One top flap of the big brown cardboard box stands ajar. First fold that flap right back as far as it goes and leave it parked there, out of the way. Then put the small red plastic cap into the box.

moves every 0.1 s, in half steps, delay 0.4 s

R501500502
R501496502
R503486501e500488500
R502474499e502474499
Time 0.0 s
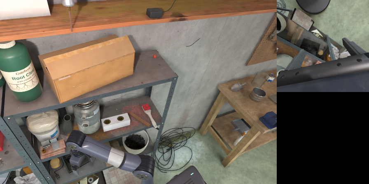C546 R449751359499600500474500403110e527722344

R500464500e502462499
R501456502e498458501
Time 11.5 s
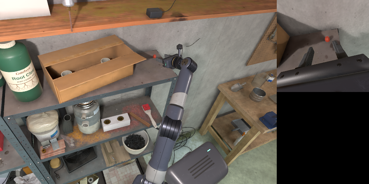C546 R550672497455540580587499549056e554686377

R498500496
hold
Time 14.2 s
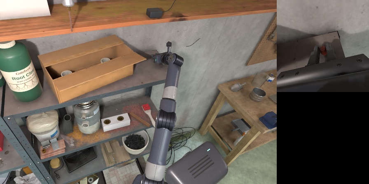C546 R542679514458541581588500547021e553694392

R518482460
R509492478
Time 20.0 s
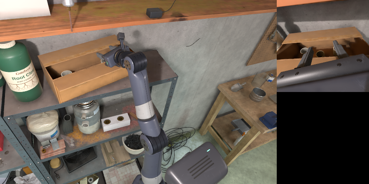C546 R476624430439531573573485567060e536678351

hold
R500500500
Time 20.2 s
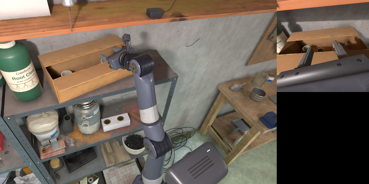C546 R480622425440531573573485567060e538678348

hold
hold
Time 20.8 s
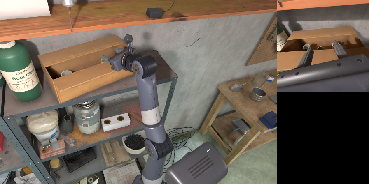C546 R481622424440532573573484567060e538678348

hold
hold
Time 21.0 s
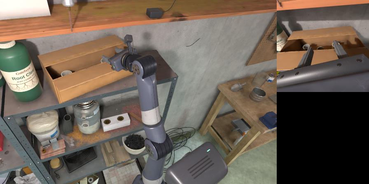C546 R481622424440532573573484567060e538678348

hold
hold
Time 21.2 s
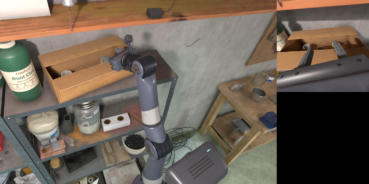C546 R481622424440532573573484567060e538678348

hold
hold
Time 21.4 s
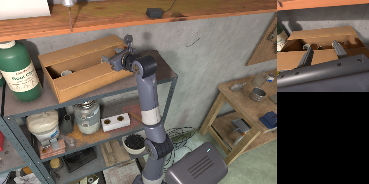C546 R481622424440532573573484567060e538678348

done
